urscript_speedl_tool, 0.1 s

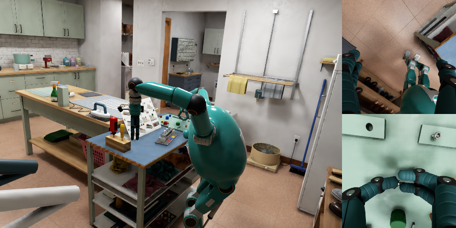R 178 754 2255, 0 100 0, 91 0 -42, 0, tips 0 -10 129, 12 7 129, -12 8 130. L -153 441 1096, 0 100 0, -18 -1 98, 126, tips 0 75 145, 12 -74 147, -12 -74 147. Base. Camera 1597, 2 29 96, 100 -7 0

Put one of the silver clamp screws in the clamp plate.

speedl(in_tool([0.002, -0.001, -0.033, 0.00, 0.00, 0.00]), a=5) # right
rq_move(255) # right
set_thumb([0.000, 0.000, 0.000]) # right
set_index([0.000, 0.000, 0.000]) # right
set_middle([0.000, 0.000, 0.000]) # right
speedl(in_tool([0.000, 0.000, 0.000, 0.00, 0.00, 0.00]), a=5) # left
rq_move(0) # left
set_thumb([0.000, 0.000, 0.000]) # left
set_index([0.000, 0.000, 0.000]) # left
set_middle([0.000, 0.000, 0.000]) # left
set_base([0.000, 0.000, 0.00])
